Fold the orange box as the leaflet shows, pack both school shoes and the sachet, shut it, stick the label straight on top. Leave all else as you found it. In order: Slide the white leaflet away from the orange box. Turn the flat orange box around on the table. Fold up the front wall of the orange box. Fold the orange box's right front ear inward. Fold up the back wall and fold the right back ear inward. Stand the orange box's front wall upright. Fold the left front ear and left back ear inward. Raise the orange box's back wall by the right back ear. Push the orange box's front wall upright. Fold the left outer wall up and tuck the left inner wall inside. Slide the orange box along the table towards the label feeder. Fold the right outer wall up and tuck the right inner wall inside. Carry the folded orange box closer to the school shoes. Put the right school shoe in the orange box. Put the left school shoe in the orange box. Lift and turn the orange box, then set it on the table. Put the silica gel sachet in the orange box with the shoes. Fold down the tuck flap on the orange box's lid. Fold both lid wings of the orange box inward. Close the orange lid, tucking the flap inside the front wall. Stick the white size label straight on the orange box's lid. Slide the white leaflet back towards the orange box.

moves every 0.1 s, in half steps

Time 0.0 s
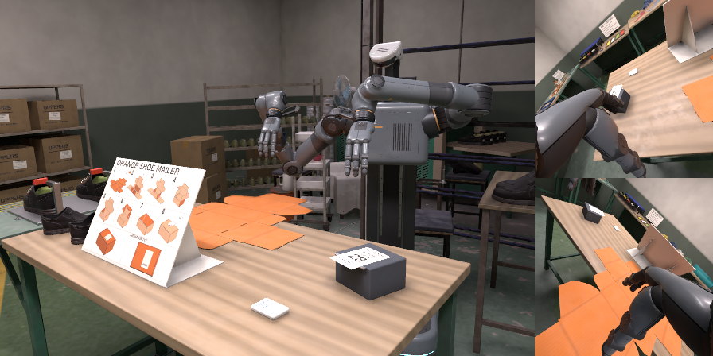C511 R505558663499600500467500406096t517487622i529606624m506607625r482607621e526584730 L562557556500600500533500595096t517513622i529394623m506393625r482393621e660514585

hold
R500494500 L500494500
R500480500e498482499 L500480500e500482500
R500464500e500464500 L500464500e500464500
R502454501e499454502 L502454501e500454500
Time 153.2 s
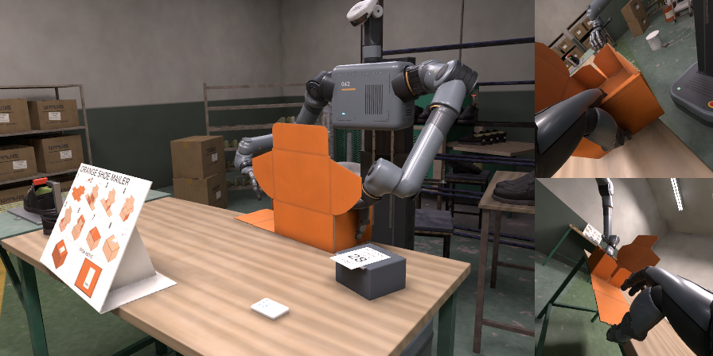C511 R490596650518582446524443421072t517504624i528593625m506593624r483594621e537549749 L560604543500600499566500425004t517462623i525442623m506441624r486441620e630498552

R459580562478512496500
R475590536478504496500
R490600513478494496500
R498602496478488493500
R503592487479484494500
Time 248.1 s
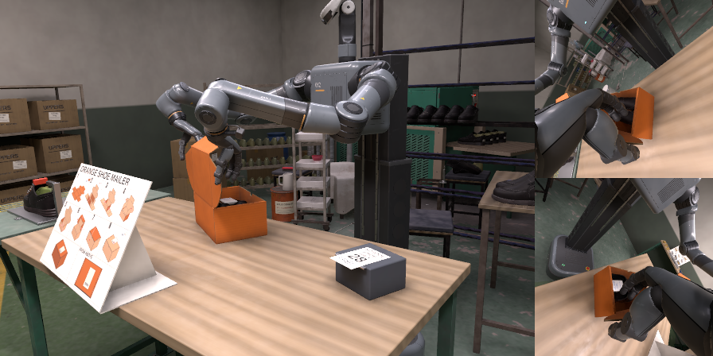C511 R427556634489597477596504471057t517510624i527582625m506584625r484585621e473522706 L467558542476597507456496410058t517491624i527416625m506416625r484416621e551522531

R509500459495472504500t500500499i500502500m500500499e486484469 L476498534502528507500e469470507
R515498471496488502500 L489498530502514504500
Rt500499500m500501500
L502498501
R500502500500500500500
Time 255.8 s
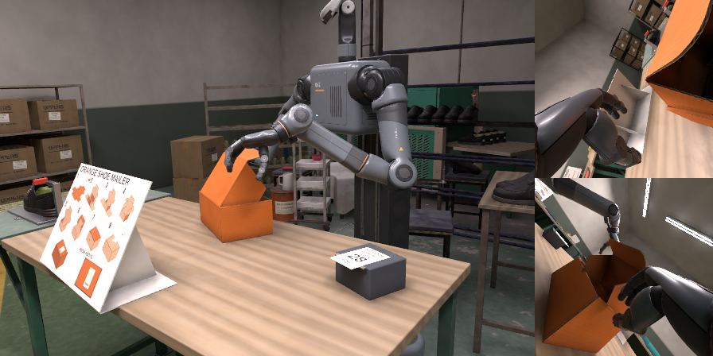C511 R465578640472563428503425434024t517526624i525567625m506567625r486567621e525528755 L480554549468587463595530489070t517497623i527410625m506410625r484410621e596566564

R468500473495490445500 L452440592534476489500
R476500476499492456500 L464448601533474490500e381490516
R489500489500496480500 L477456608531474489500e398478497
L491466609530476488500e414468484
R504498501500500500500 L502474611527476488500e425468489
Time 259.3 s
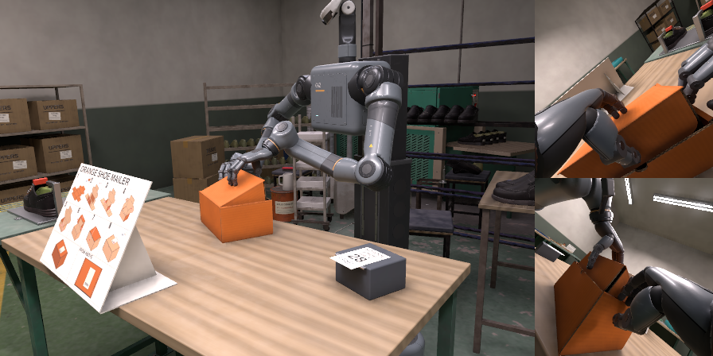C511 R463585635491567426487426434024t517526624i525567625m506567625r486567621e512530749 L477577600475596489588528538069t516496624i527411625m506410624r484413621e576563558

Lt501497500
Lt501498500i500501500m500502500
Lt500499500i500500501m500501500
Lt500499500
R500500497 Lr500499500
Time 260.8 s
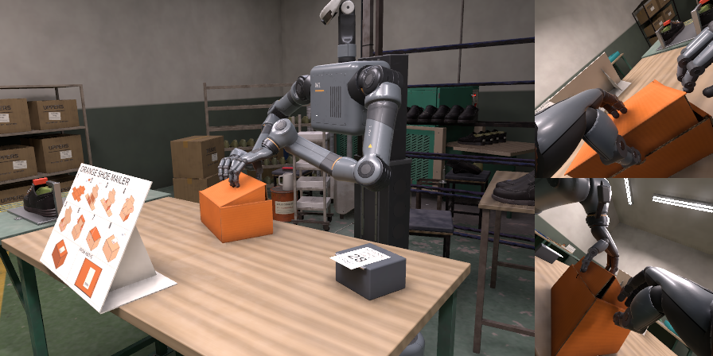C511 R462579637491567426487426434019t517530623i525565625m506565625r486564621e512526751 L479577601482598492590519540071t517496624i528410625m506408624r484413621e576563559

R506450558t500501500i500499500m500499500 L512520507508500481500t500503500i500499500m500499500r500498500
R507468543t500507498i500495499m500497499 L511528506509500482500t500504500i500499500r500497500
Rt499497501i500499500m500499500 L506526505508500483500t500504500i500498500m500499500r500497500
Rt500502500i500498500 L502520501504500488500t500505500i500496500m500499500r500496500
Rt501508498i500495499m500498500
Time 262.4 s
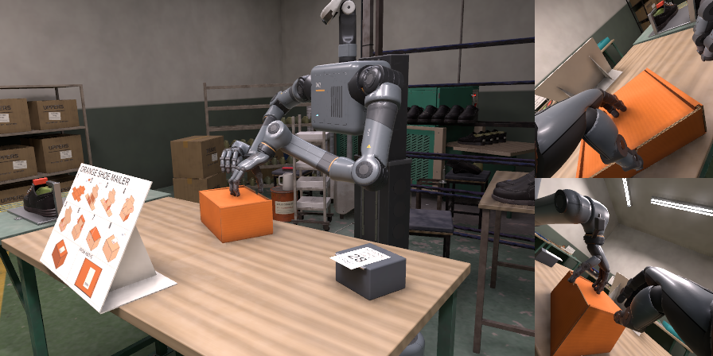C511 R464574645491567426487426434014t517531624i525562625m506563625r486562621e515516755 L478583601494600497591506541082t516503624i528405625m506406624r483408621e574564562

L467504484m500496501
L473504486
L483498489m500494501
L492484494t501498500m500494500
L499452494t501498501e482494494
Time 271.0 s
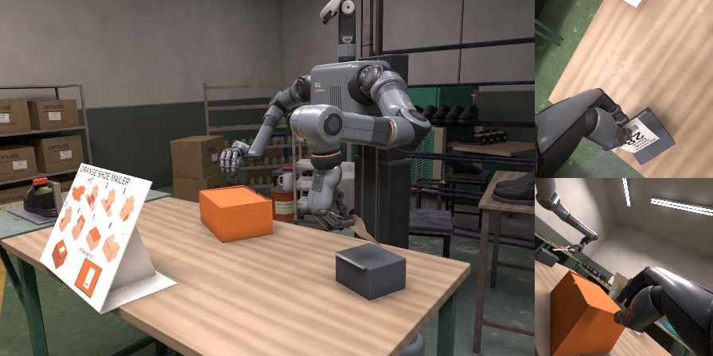C511 R463574644491567426487426434014t517531624i525562625m506563625r486562621e515516755 L538568472561571535562429534000t517461623i524449624m506447624r487452621e588528523

hold
L484490528e512494497
L467480555499502502500e526484492
L456478572498502503500e530474491
L451478583498502503500e524466488
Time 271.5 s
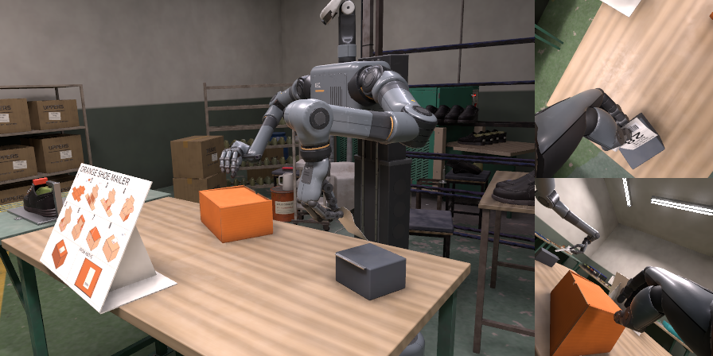C511 R463574644491567426487426434014t517531624i525562625m506563625r486562621e515516755 L533566480561571534563430534000t517461623i524449624m506447624r487452621e593525521

L444476595499502504500e518454486
R500500497 L438474606499502504500e508450486
R507496485506502499500 L433476615499502504500e489472491
R514494473511504499500 L428478622499502507500e469486494
R519492466513504500500 L426478625e457494497
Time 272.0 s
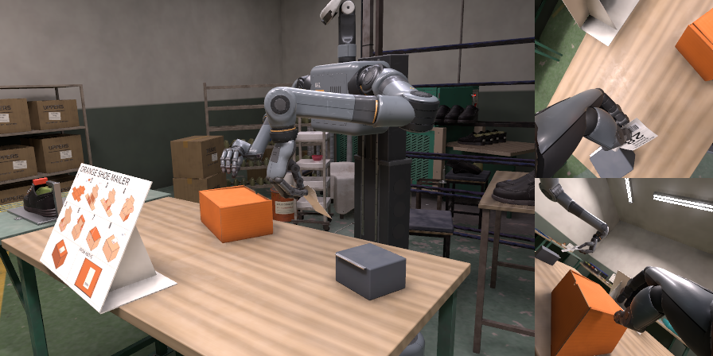C511 R465573641490570429486429431014t517531624i525562625m506563625r486562621e515517755 L515560511559575530566433534000t517461623i524449624m506447624r487452621e592516519

R520490465513502500500 L426478625499502504500e443492499
R518490464512502497500 L426484625499502504500e434504504
R517492465512504497500 L427488623498502506500e428502508
R517492465513504500500 L427492623498502506500e419502513
R519490466513502500500 L427492623499502504500e412508522
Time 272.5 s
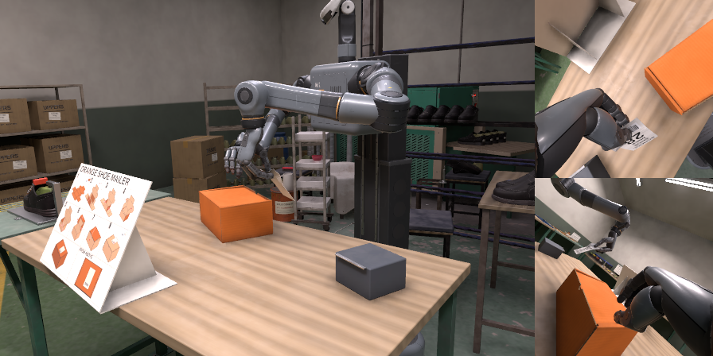C511 R470572632489578439483438424014t517531624i525562625m506563625r486562621e515521754 L495556545557578527570437534000t517461623i524449624m506447624r487452621e573516520

R519492466514502498500 L427494626499502504500e407502529
R518492464514504498500 L426496628498502506500e405492535
R518492464511504499500 L429496620498502506500e408496543
R520490465511502499500 L436496612501502506500
R520490465513502500500 L444498598501502506500
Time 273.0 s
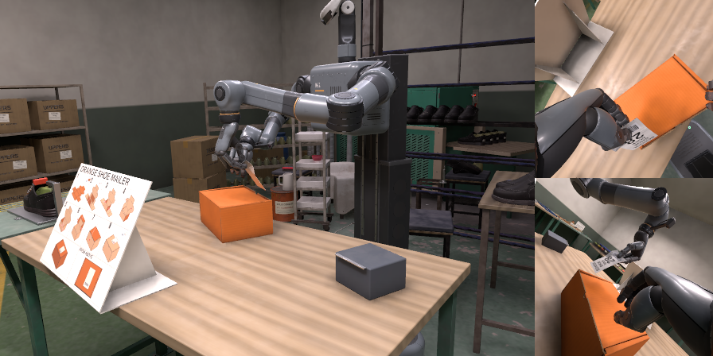C511 R475570623489585449480448417014t517531624i525562625m506563625r486562621e513528750 L475555577555580525573440534000t517461623i524449624m506447624r487452621e547516531

R519492466513502500500 L451500586499502504500
R512496479508502499500 L460504571499502504500
L469506557m500504498
L483504532
L494500511499500502500
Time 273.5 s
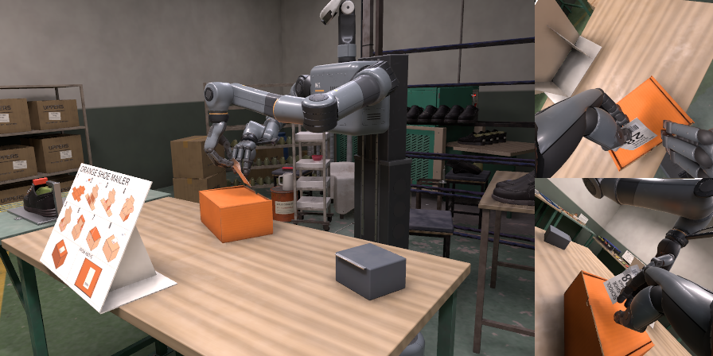C511 R477569618488588455478453414014t517531624i525562625m506563625r486562621e510532747 L465556595553581524574442533000t517461623i524449624m506448623r487452621e534516542

hold
hold
hold
hold
hold
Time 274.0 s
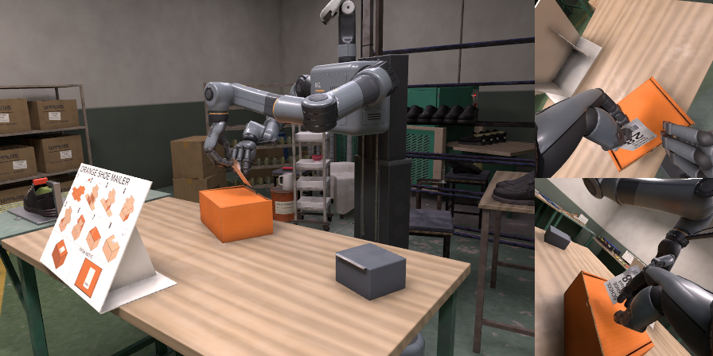C511 R477569618488588455478453414014t517531624i525562625m506563625r486562621e510532747 L465556595553582523575443533000t517461623i524449624m506448623r487452621e534516542

R500500503
hold
hold
hold
L497516500502500501500
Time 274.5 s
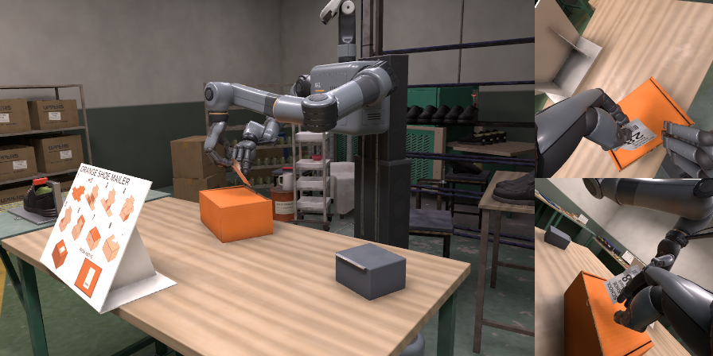C511 R477569619488588455478453414014t517531624i525562625m506563625r486562621e511532747 L465556595552582523575443533000t517461623i524449624m506448623r487452621e534516542

L496532502503500502500
L497538500
L496536499
L492534497
R500500500 L488532496
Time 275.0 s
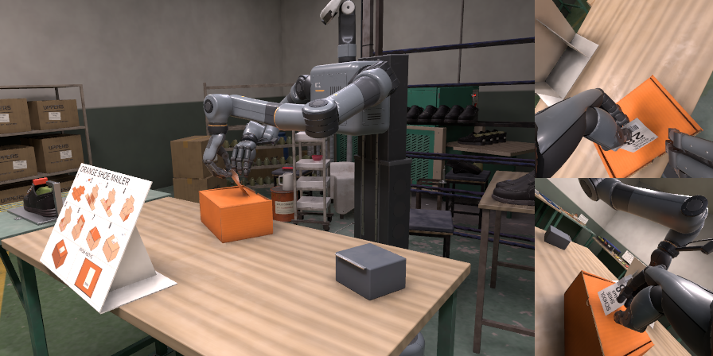C511 R477569619488588455478453414014t517531624i525562625m506563625r486562621e511532747 L464565594552582524575443532000t517461623i524449624m506448623r487452621e535520543

L484530495
L479530491
L480530490
L483530492
L486532495
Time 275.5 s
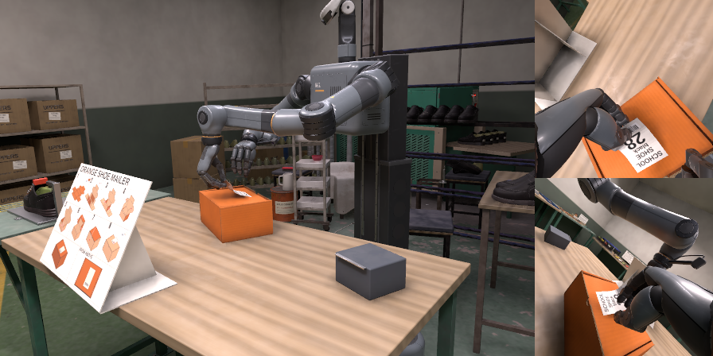C511 R477569619488588455478453414014t517531624i525562625m506563625r486562621e511532747 L458574592552582524575443532000t517461623i524449624m506448623r487452621e534522546

L488532496
L494520498
hold
hold
hold
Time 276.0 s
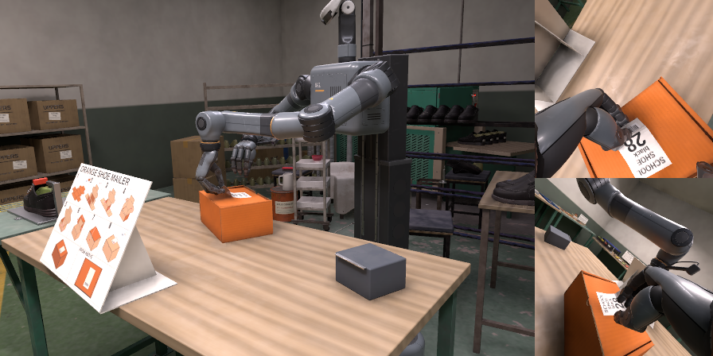C511 R477569619488588455478453414014t517531624i525562625m506563625r486562621e511532747 L457578592552582524575443532000t517461623i524449624m506448623r487452621e533524548

R499502456
R498506415
R498508405
R499512420
R499514449
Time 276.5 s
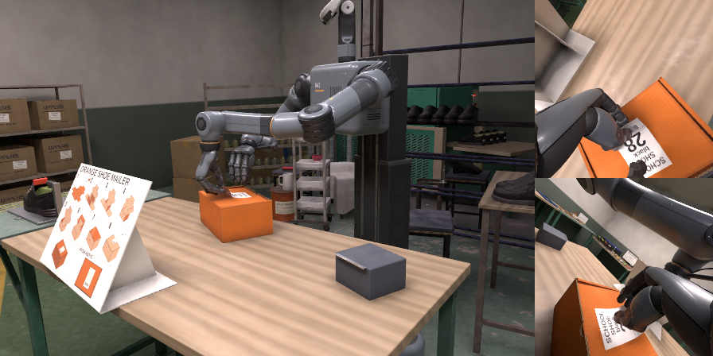C511 R477572599488588455478453414014t517531624i525562625m506563625r486562621e504546731 L457578591552582524575443532000t517461623i524449624m506448623r487452621e533524548

R501518473
R502524491
R500528497
R500534500
R502536501
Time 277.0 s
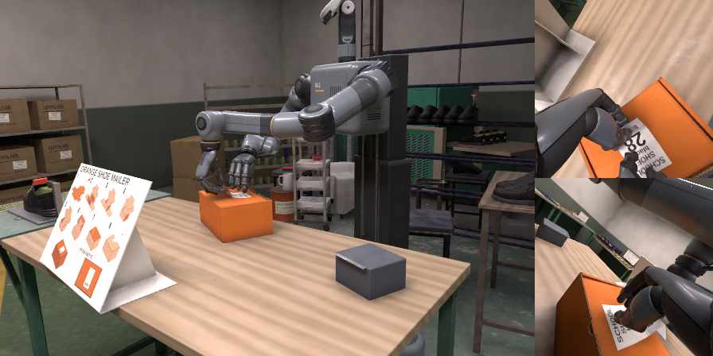C511 R476579597488588455478453414014t517531624i525562625m506563625r486562621e506550726 L457578592552582524575443532000t517461623i524449624m506448623r487452621e533523548

R503522500 L500500500
R500510500
hold
Rt500496501
hold
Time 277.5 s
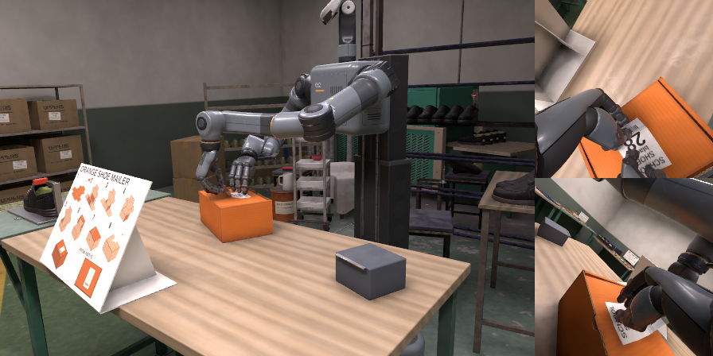C511 R477580597488588454478453415012t517534623i525562625m506563625r486562621e507551726 L457577592552582524575443532000t517461623i524449624m506448623r487452621e533523548

R500508500t500495501
R500510500
Rt500494502 Lt500490496i500505498m500504498
hold
Rt501493502
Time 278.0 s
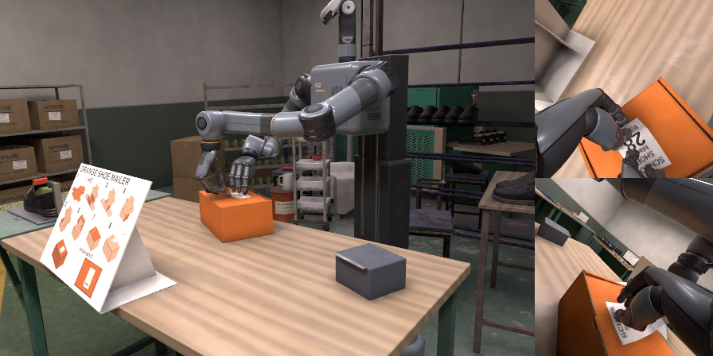C511 R477580598488588454479453415011t517535623i525562625m506563625r486562621e507551726 L457577592552582524575443532000t516461623i524449624m506448623r487452621e533523548

Rt501492502
hold
Rt501491502
Rt500490502 Lt501492498i500504499m500503499
Lt500497500i500501500m500501500
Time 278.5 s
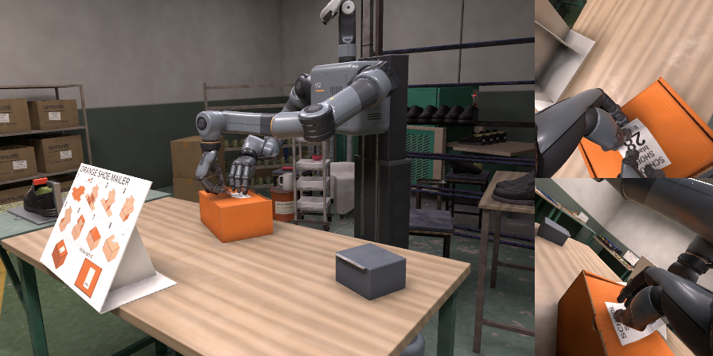C511 R477580598488588454479453415012t517534623i525562625m506563625r486562621e507551726 L457577592552582524575443532000t516461623i524448625m506448623r487452621e533523548

Rt500489502 Lt500501500i500499500m500499500r500499500
Lm500499500r500498500
Rt500489501 Lt500502499i500498499m500498499r500497500
R500512500t500488501 Lt500503500i500498500m500497500r500497500
Lt500506500i501491500m500492500r499493500
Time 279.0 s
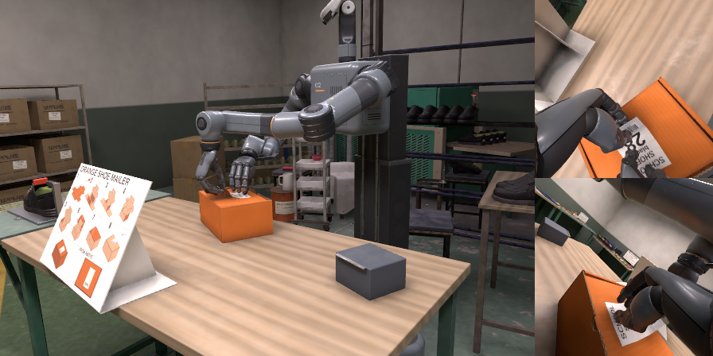C511 R477580597488588454479452415013t517533623i525562625m506563625r486562621e507551726 L457577592552582524575443532002t516464623i524445625m506445623r487449621e533523548

Lt500512501i501486500m500485501r499486500
Rt500488503 Lt500509501m500484501
Lm500487501r499493499
Rt501487503 Lt501502500m500491500r499493500
hold
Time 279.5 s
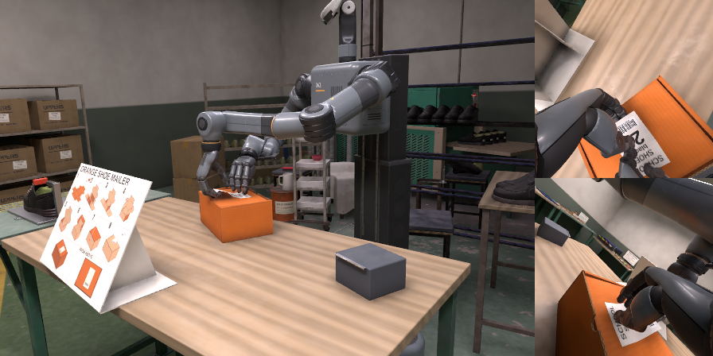C511 R477580597488588454479452415013t517533623i525562625m506563625r486562621e507551726 L458578592552582524575443532027t517474624i525433624m506428624r486434621e533524548

Lm500497501
Lm500503501r500499500
Rt500486502 Lm500504501
L492498497i500498501m500504500
L489500494m500503500
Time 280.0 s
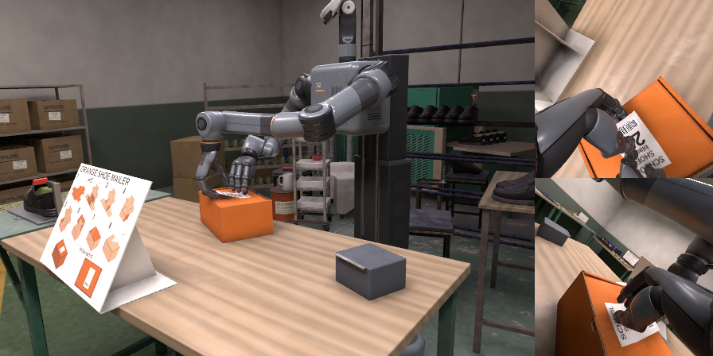C511 R477580597488588454479452415013t517532623i525562625m506563625r486562621e507551726 L457578592552582524575443532026t517474623i525433625m506431625r486432621e533524548

L483500492
L477498490i500497500
L471498488
Rt501486502 L473504489i500500499
L483502492i500501500
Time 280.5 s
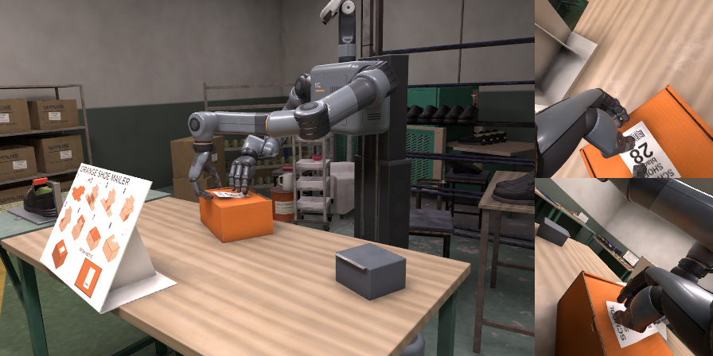C511 R477580597488588454479452415014t517532623i525562625m506563625r486562621e507551726 L451578589552582524575443532026t517475623i526431625m506432625r486432621e530522551

R502512501 Li500501500
hold
Rt500486503
R500512503
R500512503t500486502
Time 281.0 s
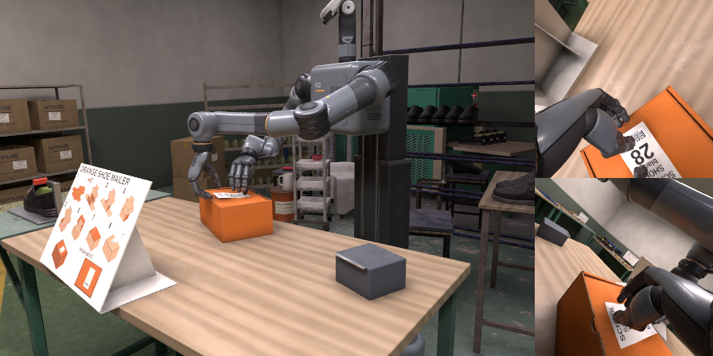C511 R477580597488588454479452415014t517532624i525562625m506563625r486562621e507551726 L451578589552582524576443532026t517475623i525432625m506432625r486432621e530522551

hold
L498502499501500498500
hold
Rt499486502
L499500502
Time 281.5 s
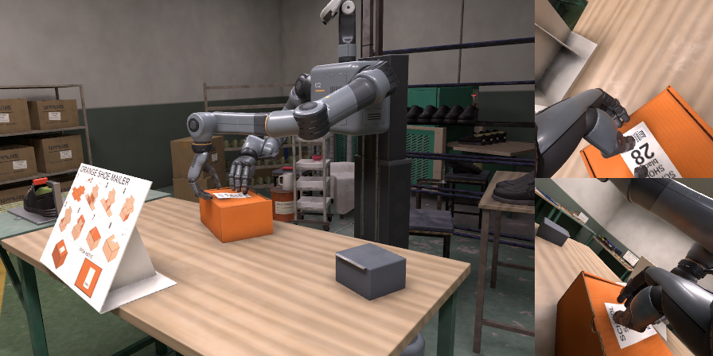C511 R477580597488588454479452415014t517531624i525562625m506563625r486562621e507551726 L451578589552582525575442532026t517475623i525432625m506432625r486432621e530522551

R500510503
R493504499 L495486496499498504500t500506500i501495500m500494500r499494500
R482490494 L490462490496498512500t500508500i501492500m500492500r499492500e506482479
R472492491 L483442479493496522500e513476467
R469506488t498493500 L477436464491492531500
